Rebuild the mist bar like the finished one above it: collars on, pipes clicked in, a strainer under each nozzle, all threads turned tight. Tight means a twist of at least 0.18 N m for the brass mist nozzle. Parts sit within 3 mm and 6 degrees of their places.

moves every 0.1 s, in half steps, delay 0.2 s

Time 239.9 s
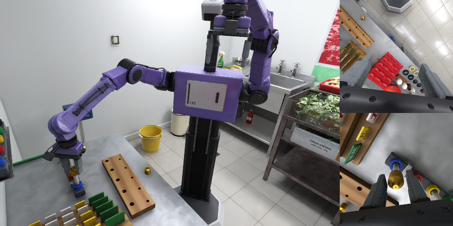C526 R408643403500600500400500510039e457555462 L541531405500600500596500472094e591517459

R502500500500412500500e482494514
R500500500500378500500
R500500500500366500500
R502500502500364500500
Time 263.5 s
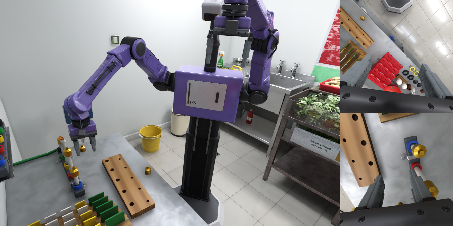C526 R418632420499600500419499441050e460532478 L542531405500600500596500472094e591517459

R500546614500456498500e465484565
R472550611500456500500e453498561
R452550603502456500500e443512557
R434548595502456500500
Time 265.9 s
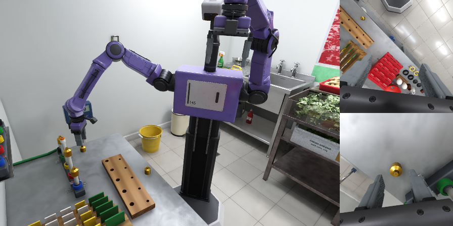C526 R385659475500600500506500400050e429545515 L542531405500600500596500472094e591517459

R498540500
hold
hold
hold
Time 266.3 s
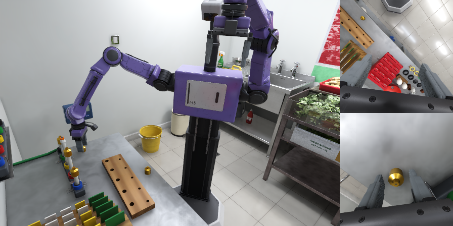C526 R385670475500600500506500400050e426551513 L541531405500600500596500472094e591517459

hold
R500500500500500500475
hold
hold
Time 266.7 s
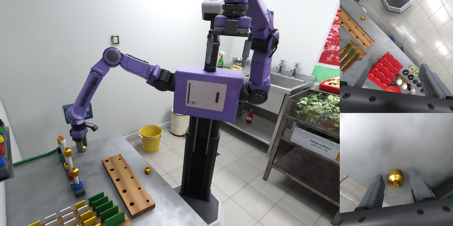C526 R385670475500600500506500400050e426552512 L542531405500600500596500472094e591517459

hold
R502494500500498500500
R504470498500488500495
R506440492500476500500e514466522
R514410478500466500500
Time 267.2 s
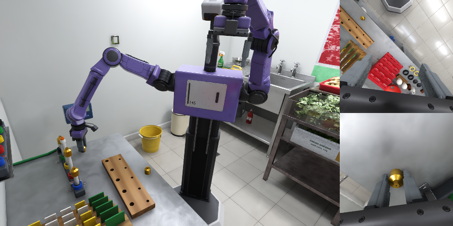C526 R385670475500600500506500400029e426552512 L541531405500600500596500472094e591517459

R523396464500458500500e534440505
R533394447502456500500e544434483
R539398435502454500500e545438473
R539402427502454498500e540452479
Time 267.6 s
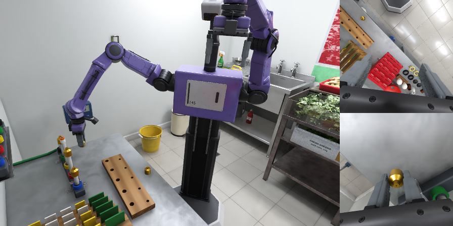C526 R387657472500600500523500403029e430544515 L541531405500600500596500472094e591517459

R533402425500454498500
R520400424500454498500
R508400424500454500500
R492402422500452500500
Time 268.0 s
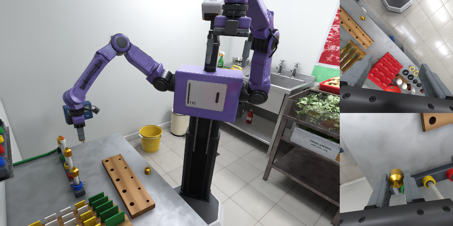C526 R393640460500600500549500413029e437535512 L542531404500600500596500472094e591517459

R480404422500452500500
R468406423500454500500
R462412425498454500500
R463434433498454500500
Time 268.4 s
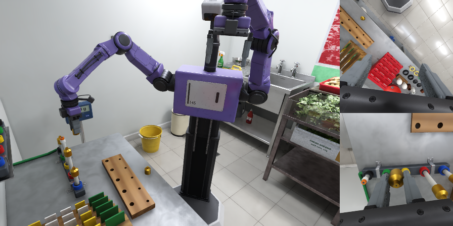C526 R393623447500600501572500430029e438534508 L542531405500600500596500472094e591517459

R469460443498456500500
R479482464500470500500
R490494482
hold
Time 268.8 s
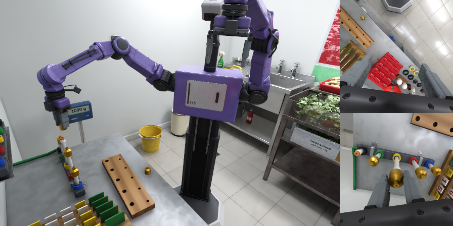C526 R387610435500600500588500453029e437539500 L541531405500600500596500472094e591517459

hold
hold
hold
R500522504486500506500e491494538
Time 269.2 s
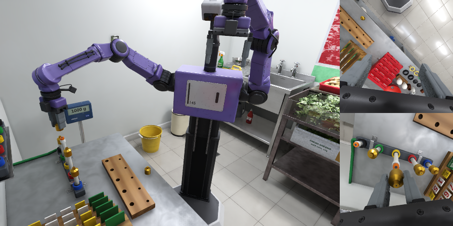C526 R386610432500600500591500458029e436540498 L541531405500600500596500472094e591517459

R500544506474500513500e485490568
R502558508464500517500e482490588
R504554508464500517500
R506542506474500511500
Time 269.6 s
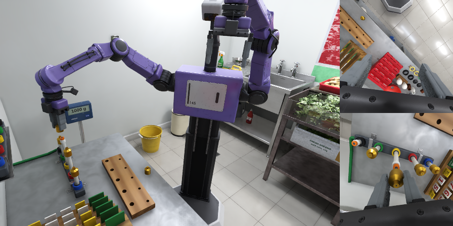C526 R386613433497600494591500458029e435540503 L542531404500600500596500472094e591517459

R506530504
R504518500
R500512496
R498506494500500500500
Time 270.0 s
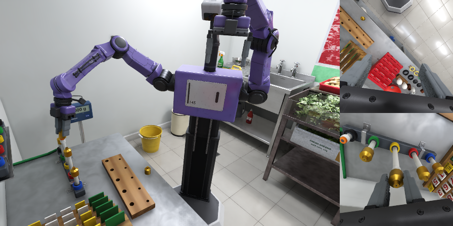C526 R386621434490597478591500458029e433539513 L541531405500600500596500472094e591517459

R496502494502500500500
R496502494512500494500
R496504494524500490500
R498506494534500485500
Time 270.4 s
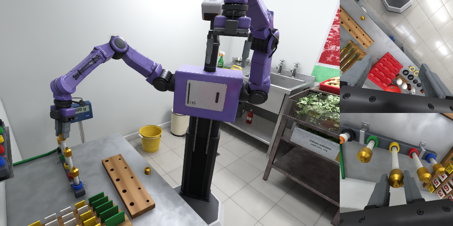C526 R386623433490597478591500458029e433540512 L541531405500600500596500472094e591517459

R500508496536500485500
R502510498524500490500
R502510500
R502508502502500498500
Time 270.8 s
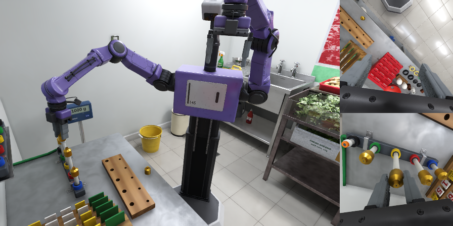C526 R386624433498600495591500458029e433543501 L542531405500600500596500472094e591517459

hold
hold
hold
R500508500500542500500
